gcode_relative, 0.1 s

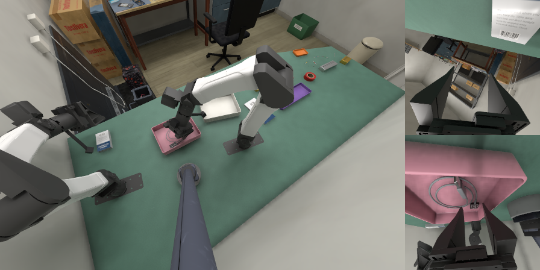R 189 -23 39, -25 51 -82, -89 -46 -1, 42. L 363 314 103, 72 -43 -54, 33 90 -28, 75. Camera -103 -21 623, 40 -15 -91, -35 -94 0

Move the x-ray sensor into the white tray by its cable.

T1 G91 G1 X-0.1 Y-0.1 Z-6.4 A0.0 B0.0 C0.0 S42.2
